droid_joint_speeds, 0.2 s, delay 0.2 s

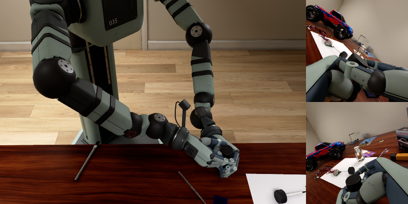R joints 86 34 47 89 -30 36 -5, 647 -93 77, 51 80 -30, 84 -54 1, 27, tips 13 12 104, 12 67 105, 5 37 62, -8 34 55. L joints 69 -6 46 43 -31 33 13, 664 -128 42, 43 -90 -10, -90 -43 0, 0, tips 12 -35 98, 17 -39 102, 4 -35 99, -10 -38 100. Torso joints 651. Camera 844 -570 659, -54 54 -65, 71 70 -1

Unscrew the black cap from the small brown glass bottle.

[0.00, 0.00, 0.00, -0.01, 0.01, -0.01, 0.01, 0.79, 0.000, 0.016, 0.000, 0.000, -0.012, 0.000, 0.000, 0.000, 0.000, 0.000, 0.000, 0.000, 0.00, 0.00, 0.00, 0.00, 0.00, 0.00, 0.00, 1.00, 0.000, 0.000, 0.000, 0.000, 0.000, 0.000, 0.000, 0.000, 0.000, 0.000, 0.000, 0.000, 0.000]
